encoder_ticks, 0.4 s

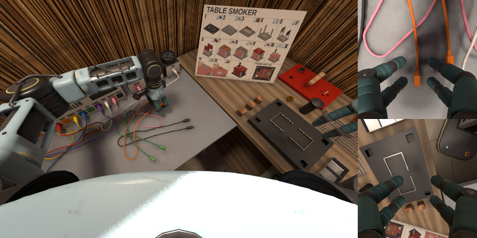R joints 69 122 -57 135 108 -93 -91, 260 -422 213, 0 0 -100, -30 96 0, 40, tips 18 -28 131, 19 28 131, -19 28 131, -19 -29 131. L joints 70 31 -84 97 73 -92 -78, 451 99 31, -4 5 -100, 80 61 0, 31, tips 18 23 131, 19 -25 131, -19 -24 131, -19 24 131. Torso joints 714. Base. Head 0 63. Camera 115 -1 543, 45 0 -89, 0 -100 0
2832,3436,1402,3581,3280,995,1015,40,18,-28,131,19,28,131,-19,28,131,-19,-29,131,2847,2400,1096,3149,2884,1005,1165,31,18,23,131,19,-25,131,-19,-24,131,-19,24,131,714,0,0,2048,2047,2766

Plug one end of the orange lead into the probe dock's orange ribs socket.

2833,3436,1402,3582,3281,995,1015,40,18,-28,131,19,28,131,-19,28,131,-19,-29,131,2845,2355,1077,3088,2887,976,1157,17,18,14,131,19,-18,131,-19,-17,131,-19,17,131,714,0,0,2048,2047,2765
